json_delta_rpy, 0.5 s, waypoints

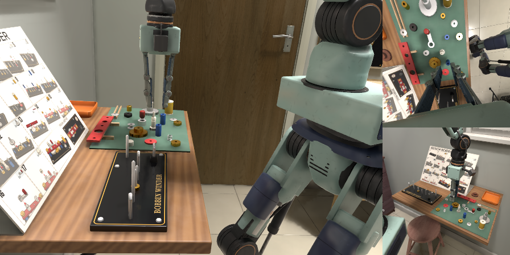R 373 -256 907, 0 1 -100, -95 31 0, 28. Base. Camera 689 492 1137, -46 -81 -35, -88 47 7

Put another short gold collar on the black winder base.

{"arm": {"position": {"x": -59.0, "y": -103.5, "z": -15.1}, "rotation": {"roll": -0.4, "pitch": 0.5, "yaw": 2.4}}, "base": {"forward": 0.0, "left": 0.2, "turn_left": 0.0}}
